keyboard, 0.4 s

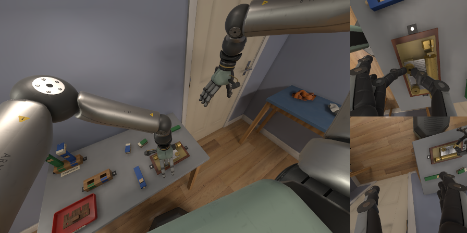R 205 345 468, 0 100 0, -94 0 -34, 126, tips 0 -75 145, 23 74 147, 0 74 147, -23 74 147. L -51 629 285, 0 100 0, -21 0 98, 7, tips 0 14 143, 23 -82 143, 0 -11 145, -23 -80 144. Base. Camera 696, 0 71 70, 100 0 0

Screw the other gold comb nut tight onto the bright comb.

L> w1 e47 x7 index 0 2 1
